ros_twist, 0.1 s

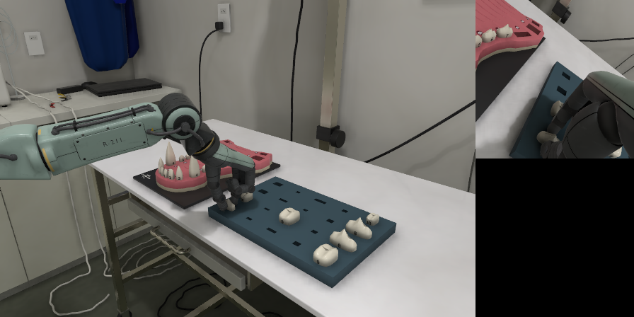R 504 -19 804, 0 0 -100, 99 13 0, 3, tips 19 40 149, 21 71 151, 8 52 90, -13 48 80. Camera 138 -660 1209, 48 79 -38, 85 -53 -3

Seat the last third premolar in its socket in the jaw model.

twist: {linear: {x: 0.000, y: 0.000, z: 0.023}, angular: {x: 0.00, y: 0.00, z: 0.00}}
gripper: {position: 0.000}
thumb: {thumb_x: 0.005, thumb_y: 0.016, thumb_z: -0.004}
index: {index_x: 0.005, index_y: -0.015, index_z: -0.010}
middle: {middle_x: 0.000, middle_y: 0.000, middle_z: -0.015}
ring: {ring_x: 0.000, ring_y: 0.000, ring_z: -0.015}
